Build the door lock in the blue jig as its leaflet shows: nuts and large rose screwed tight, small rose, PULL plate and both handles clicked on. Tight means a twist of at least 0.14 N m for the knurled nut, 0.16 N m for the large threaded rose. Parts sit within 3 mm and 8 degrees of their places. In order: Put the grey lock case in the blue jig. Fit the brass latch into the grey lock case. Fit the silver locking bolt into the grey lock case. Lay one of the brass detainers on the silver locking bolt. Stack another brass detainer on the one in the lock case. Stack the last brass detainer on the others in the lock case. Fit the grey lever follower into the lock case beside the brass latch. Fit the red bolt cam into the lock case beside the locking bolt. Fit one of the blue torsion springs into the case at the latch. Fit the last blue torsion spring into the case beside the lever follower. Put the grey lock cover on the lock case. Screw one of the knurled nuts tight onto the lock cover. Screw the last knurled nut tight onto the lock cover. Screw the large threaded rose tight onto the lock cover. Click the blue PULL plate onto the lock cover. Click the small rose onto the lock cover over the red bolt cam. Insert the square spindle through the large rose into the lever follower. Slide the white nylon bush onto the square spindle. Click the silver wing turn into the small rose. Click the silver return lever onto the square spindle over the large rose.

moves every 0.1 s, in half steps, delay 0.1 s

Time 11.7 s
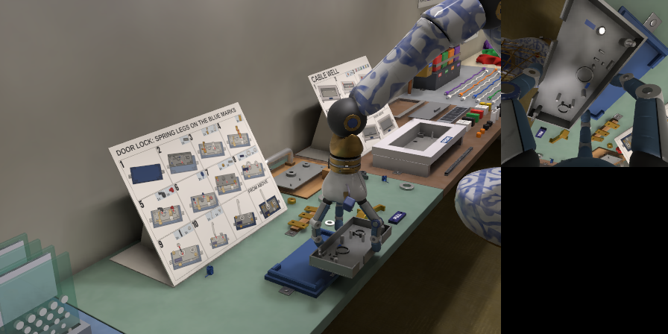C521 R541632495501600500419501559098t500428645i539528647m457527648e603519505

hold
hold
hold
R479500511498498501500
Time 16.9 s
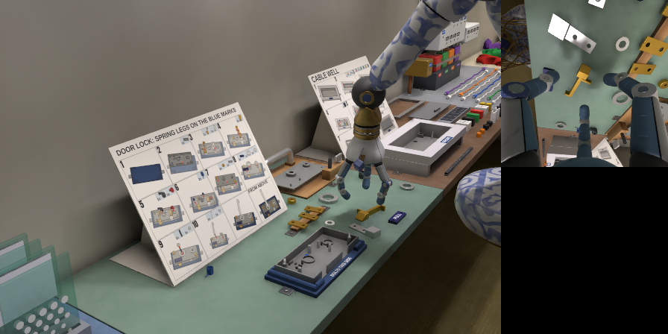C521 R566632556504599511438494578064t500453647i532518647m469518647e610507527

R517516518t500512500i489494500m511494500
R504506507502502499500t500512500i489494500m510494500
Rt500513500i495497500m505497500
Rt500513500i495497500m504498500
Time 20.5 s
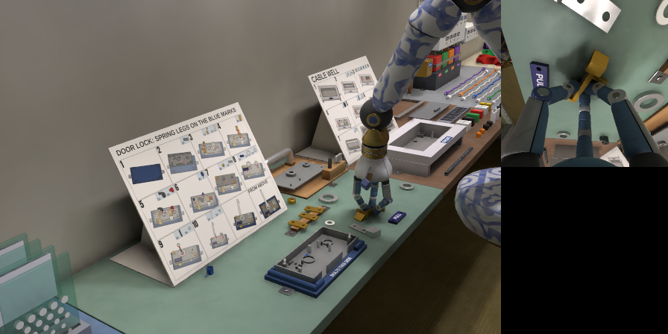C521 R570644559505599513440492580004t500484646i506504646m494504646e603513528

Ri487493491m513492491
hold
hold
R500472500500498500500e518486491
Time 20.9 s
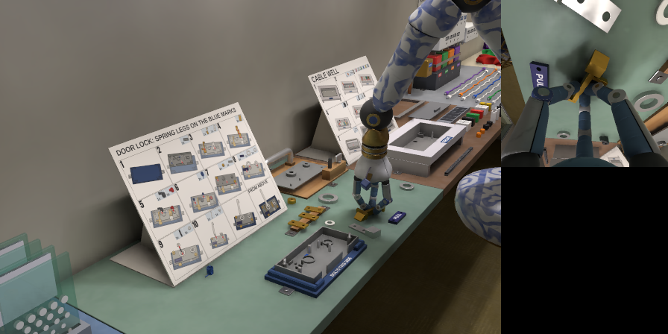C521 R570644559505599513440493580004t500485646i506504646m494504646e603513528

R498442496500496500500e538470486
R491424482498488501500e551462486
R476424468497476499500
R458444443496456497500
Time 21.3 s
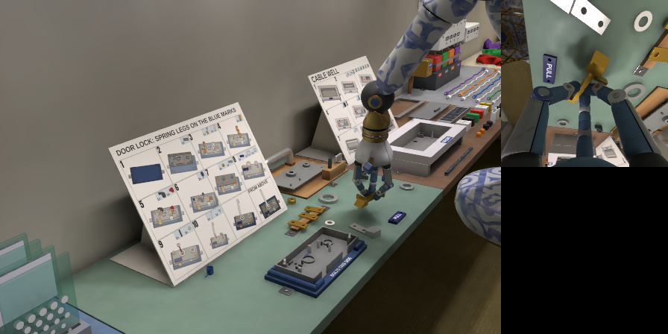C521 R566628554502599512429493570004t500485646i506504646m494504646e613505525

R444468421496440497500
R435490408497430499500
R432502403496426500500
R429506402496426500500
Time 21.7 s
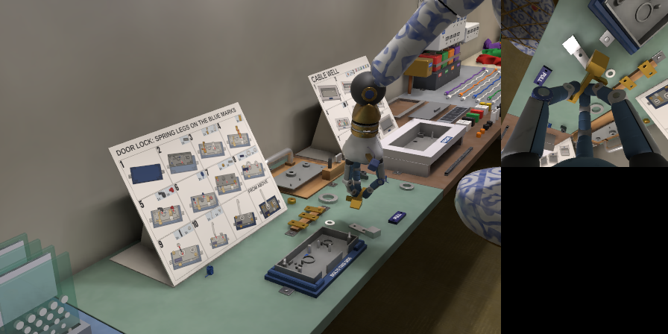C521 R554626536499599510405495532003t500485646i506504646m494504646e612507522

R429508402498426501500
R429508402499426503500
R432508403497426504500
R432508403499424503500
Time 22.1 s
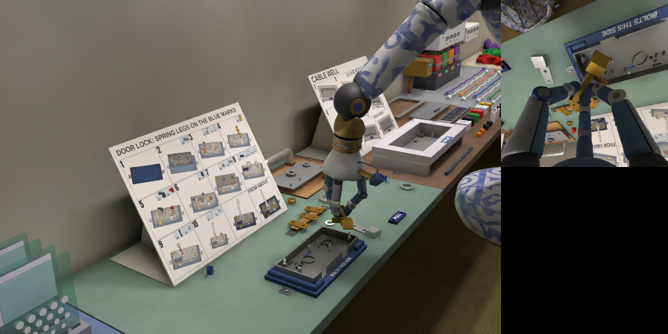C521 R539628515493600507403495477003t500485646i506504646m494504646e605513518

R430508404500424504500
R431508405503426505500
R436508412503432505500
R453516434502450504500
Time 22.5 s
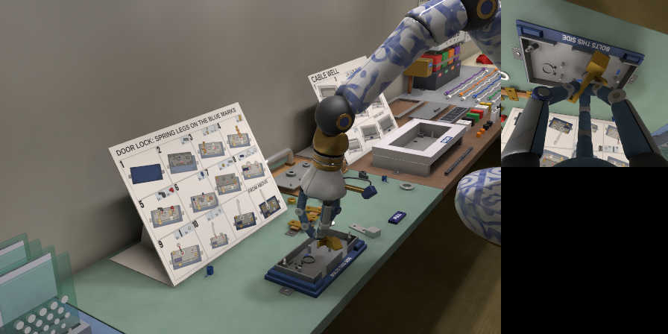C521 R524629494488599504430495429003t500485646i506504646m494504646e596523513

R472524461500470504500
R486518483
R495506496499496503500
hold
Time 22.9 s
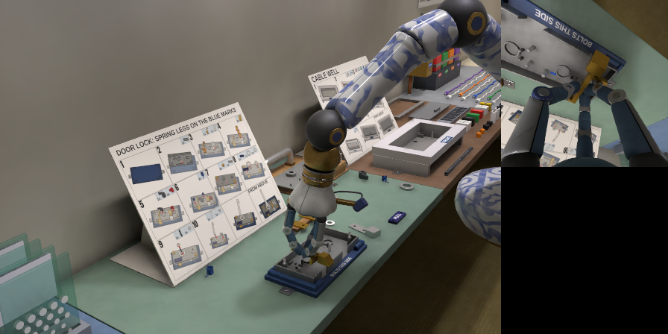C521 R521633489486599503440494420003t500485646i506504646m494504646e593527512

hold
hold
R498500501508502493500
R497502499514502488500
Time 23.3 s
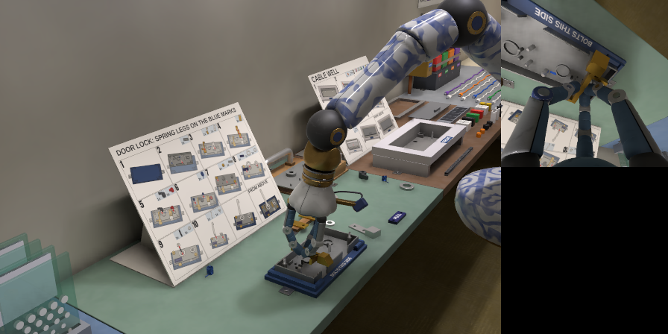C521 R520633489489599507439498420003t500485646i506504646m494504646e593528511

R496502497511500492500
hold
hold
hold
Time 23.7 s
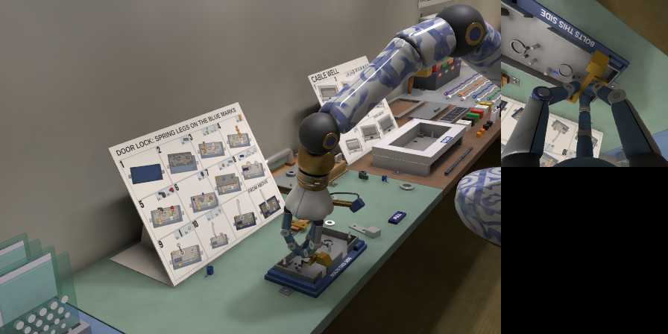C521 R520633489491599510440503420003t500485646i506504646m494504646e591531509

R499502498
R499504498
R500506500
R500508500
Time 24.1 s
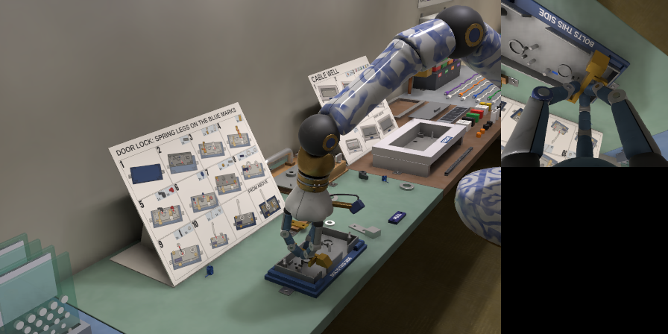C521 R520634488491599510440503420003t500485646i506504646m494504646e591532508

R500510500
R500512500
R501508502
hold
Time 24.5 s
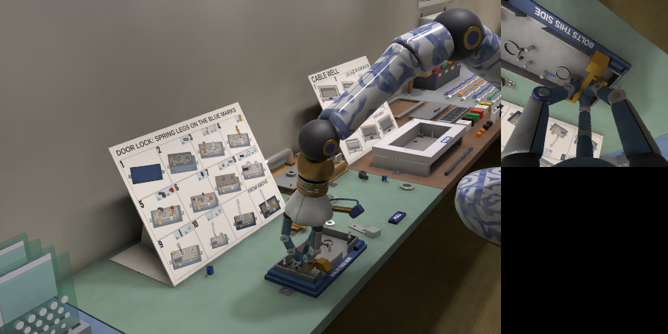C521 R520637488491599510440503420003t500485646i506504646m494504646e590533508

R500500500
hold
R502502499
R503508501
R500518500
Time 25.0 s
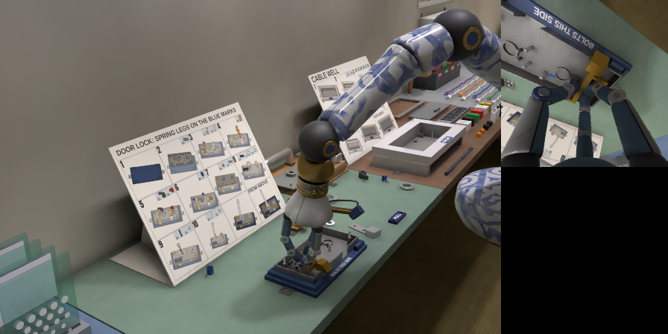C521 R520637488491599510440502420003t500485646i506504646m494504646e590533508

R500522500
R500520500
R500512500
hold
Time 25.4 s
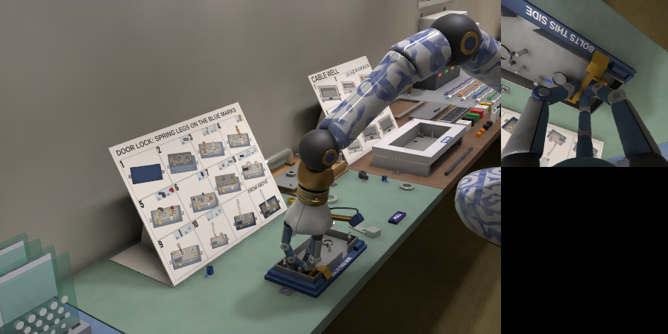C521 R520641488491599510440502420003t500485646i506503646m495504646e589535507

hold
R501504502t500506497i493496496m506496496
Rt500501500i499500500m500500501
Rt500499500i501500500m499500500
Rt500499500i501501500m498501500
Rt500498499i501501499m497501500
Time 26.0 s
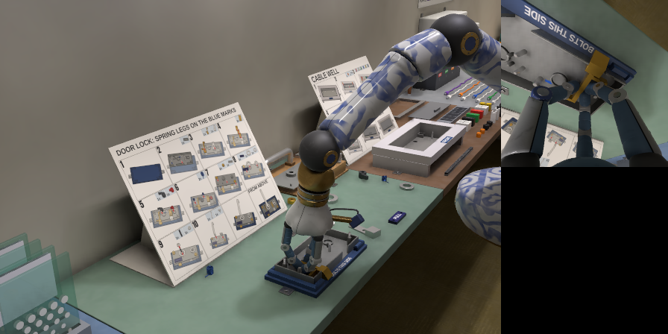C521 R520641488491599510440502420007t500482647i508504647m495504645e589535507

Rt500498499i501501499m496502500
Rt500497499i501501499m495502501
Rt500499500i501501500m495503502
Rt500501500m495503502
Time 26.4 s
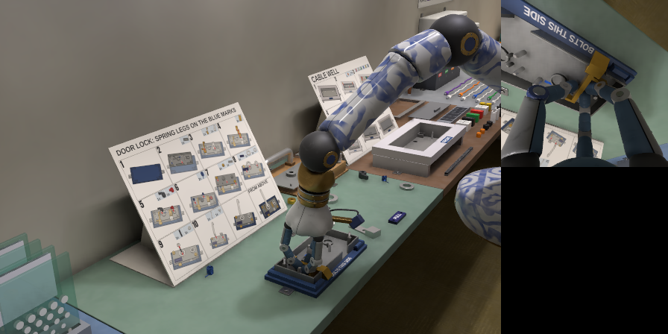C521 R520642488491599510440502420009t500480646i508505645m493505644e589535507

R499500503t500503501i502501501m494503503
Rt500503500
R501498502i503501501m493503503
R500496500
R498498501t500501500m493502503
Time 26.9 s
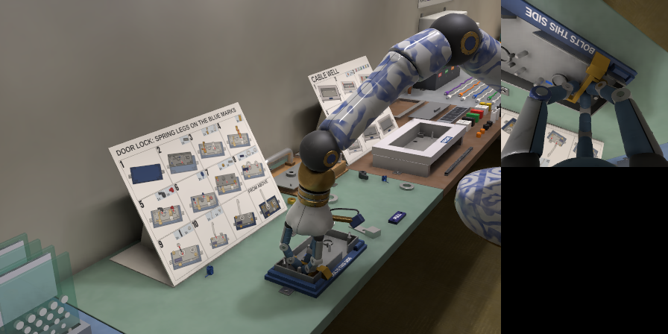C521 R520641489491599510440502420010t500483646i510506646m492506645e589535508

hold
Ri500499500
hold
R498486501t500496500i506503500m487506502
R498462501t500489500i512507500m479511502
R513446511499498498500t500488500i513508500m477513500e522464506
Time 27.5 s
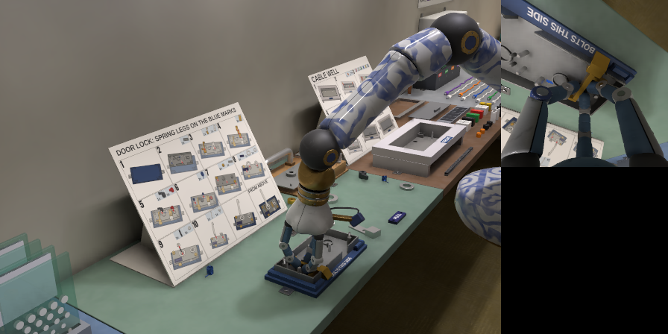C521 R520639489491599510440503420019t500481646i513507646m484508647e590533508

R537446530498494496500t500492500m490506500
R558458553497490495500m501501499
R574478569497488495500m505498500
R585492577496486493500m505498500
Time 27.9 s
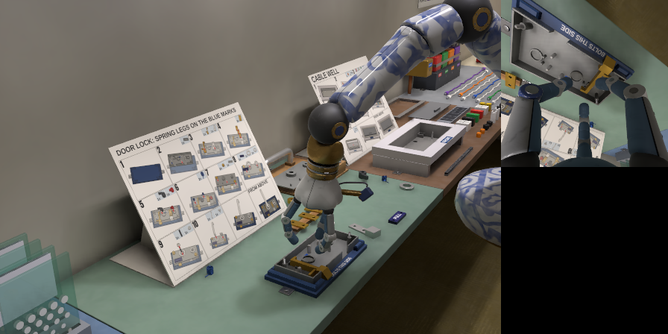C521 R531629499492599507445502416044t500471646i524514646m472516647e599519515

R590496579495484491500
R588498580495484491500
R588498580496484493500
R587500578496484493500
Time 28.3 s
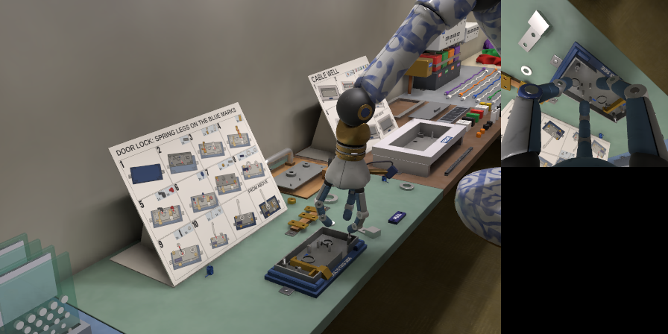C521 R550628516496600503456501410042t500471646i525514646m475515647e609508528

R583502574493484492500
R566514560496488493500
R539532534498494496500
R516532512
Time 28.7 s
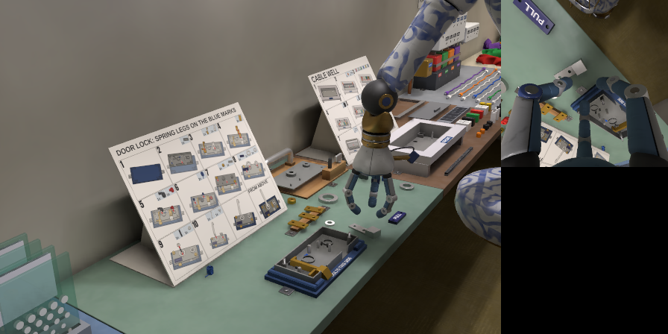C521 R564632529499600500464499407042t500471646i525514646m475515647e613505536

R505516504
R501504502
hold
hold
